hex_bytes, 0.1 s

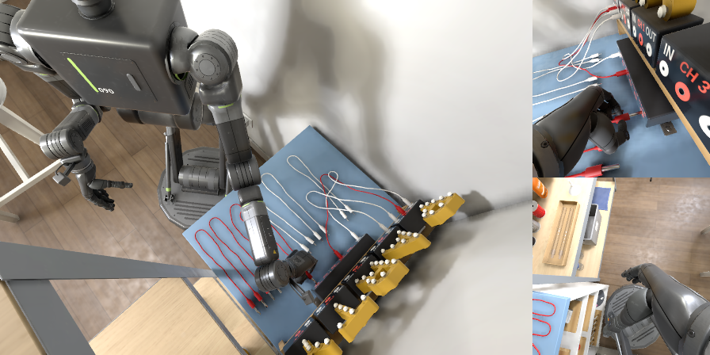R -443 819 238, 69 72 -12, -68 58 -45, 96, tips 15 -12 123, 21 106 124, 4 106 125, -13 107 122, -28 104 102. L 164 924 6, 25 91 -33, -65 -10 -75, 2, tips 17 -34 107, 19 -57 108, 6 -45 63, -10 -43 56, -22 -41 51. Base. Camera 940, 3 94 35, 100 -3 0

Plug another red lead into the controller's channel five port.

800800800800800800000800800800800800800800800800800800800800800800800800800800800800FFF800800800800800800800800800800800800800800800800800800
